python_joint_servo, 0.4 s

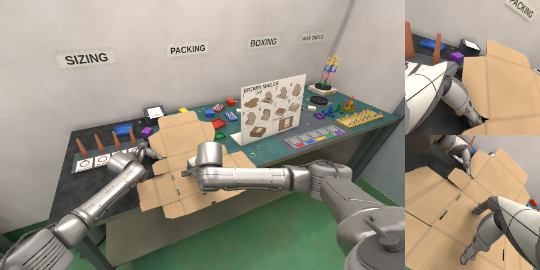R joints 37 49 -56 120 29 -82 69, 587 -196 846, -11 -1 -99, 99 2 -11, 104, tips 9 -10 133, 26 112 135, 8 118 135, -11 43 71. L joints 52 10 -53 55 37 -19 80, 817 -107 848, 9 -83 -56, -99 -11 0, 104, tips 8 15 131, 26 -113 135, 7 -113 135, -11 -44 72. Torso joints 733. Base. Head -23 37. Camera 135 -35 1446, 74 -31 -60, -39 -92 0
right.servo_j([0.648, 0.860, -0.980, 2.092, 0.504, -1.426, 1.200])
right.gripper.move(0.104)
right.move_thumb(0.009, -0.010, 0.133)
right.move_index(0.026, 0.112, 0.135)
right.move_middle(0.008, 0.118, 0.135)
right.move_ring(-0.011, 0.043, 0.071)
left.servo_j([0.912, 0.180, -0.925, 0.955, 0.645, -0.337, 1.404])
left.gripper.move(0.104)
left.move_thumb(0.008, 0.015, 0.131)
left.move_index(0.026, -0.113, 0.135)
left.move_middle(0.007, -0.113, 0.135)
left.move_ring(-0.011, -0.044, 0.072)
torso.move(0.733)
base.move(0.000, 0.000, 0.000)
head.move(-0.396, 0.645)

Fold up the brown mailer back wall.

right.servo_j([0.492, 0.882, -1.010, 2.230, 0.102, -1.375, 1.301])
right.move_middle(0.007, 0.113, 0.135)
left.servo_j([0.908, 0.179, -0.918, 0.960, 0.629, -0.345, 1.411])
left.move_thumb(0.008, 0.010, 0.133)
